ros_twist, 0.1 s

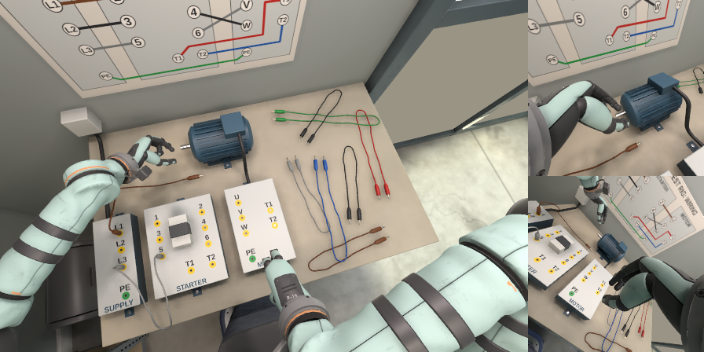R 305 -29 296, 0 1 -100, 100 0 0, 19, tips 13 24 104, 18 55 105, 3 55 105. L 639 132 187, -2 -59 -80, -100 2 1, 10, tips 13 -24 105, 13 -56 105, 6 -36 62. Base. Camera 336 12 781, 31 -14 -94, -26 -96 6

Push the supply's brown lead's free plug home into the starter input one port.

right_twist: {linear: {x: 0.000, y: 0.000, z: 0.000}, angular: {x: 0.00, y: 0.00, z: 0.00}}
right_gripper: {position: 0.020}
right_thumb: {thumb_x: 0.000, thumb_y: 0.000, thumb_z: 0.000}
right_index: {index_x: 0.000, index_y: 0.000, index_z: 0.000}
right_middle: {middle_x: 0.000, middle_y: 0.000, middle_z: 0.000}
left_twist: {linear: {x: 0.002, y: -0.001, z: -0.078}, angular: {x: 0.00, y: 0.00, z: 0.00}}
left_gripper: {position: 0.010}
left_thumb: {thumb_x: 0.000, thumb_y: 0.000, thumb_z: 0.000}
left_index: {index_x: 0.000, index_y: 0.000, index_z: 0.000}
left_middle: {middle_x: 0.000, middle_y: 0.000, middle_z: 0.000}
cmd_vel: {linear: {x: 0.000, y: 0.000}, angular: {z: 0.00}}
